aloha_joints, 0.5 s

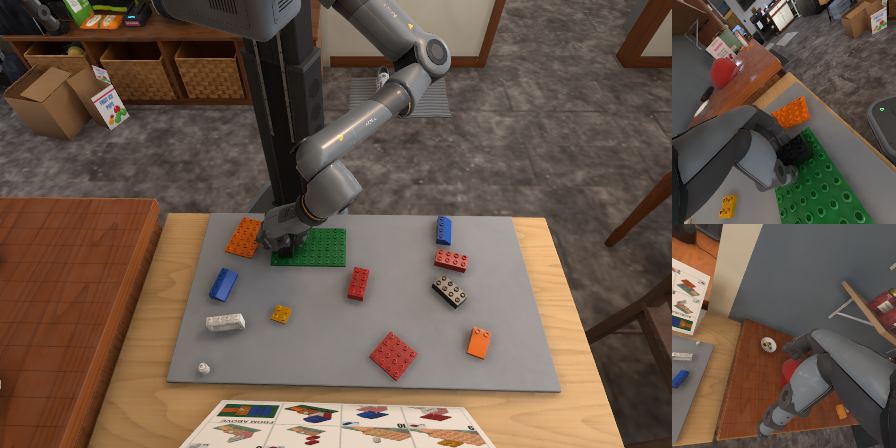R joints 97 40 -50 89 -112 102 -117, 526 43 476, 0 0 -100, 100 0 0, 96, tips 17 -13 122, 29 106 123, 6 107 125, -18 107 121. L joints -16 53 0 117 81 -66 -55, 413 324 40, 3 -2 -100, -42 91 -3, 33, tips 17 -23 123, 26 -72 124, 6 -72 124, -13 -42 57. Torso joints 753. Base. Camera 768 633 743, -51 -27 -81, -45 89 -2
[-0.274, 0.927, -0.006, 2.037, 1.414, -1.153, -0.961, 0.34, 0.017, -0.023, 0.123, 0.026, -0.072, 0.124, 0.006, -0.072, 0.124, -0.013, -0.042, 0.057, 1.698, 0.700, -0.872, 1.557, -1.960, 1.788, -2.046, 1.00, 0.017, -0.013, 0.122, 0.029, 0.106, 0.123, 0.006, 0.107, 0.125, -0.018, 0.107, 0.121, 0.753, 0.000, 0.000, 0.000]

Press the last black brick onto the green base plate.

[-0.329, 0.970, 0.128, 2.078, 1.478, -1.197, -0.911, 0.44, 0.017, -0.017, 0.123, 0.026, -0.076, 0.124, 0.006, -0.076, 0.125, -0.013, -0.040, 0.066, 1.699, 0.699, -0.872, 1.557, -1.961, 1.788, -2.045, 1.00, 0.017, -0.013, 0.122, 0.029, 0.106, 0.124, 0.006, 0.107, 0.125, -0.018, 0.107, 0.121, 0.753, 0.000, 0.000, 0.000]
